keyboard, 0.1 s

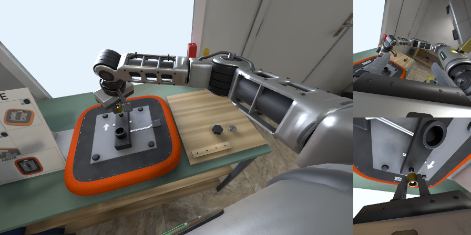R -221 375 363, -26 94 22, -64 0 -77, 26. L -346 101 43, 83 7 55, 55 -17 -82, 110. Base. Head -21 50. Camera 517, 0 77 64, 100 0 0

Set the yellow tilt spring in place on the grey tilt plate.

R> f6 x10
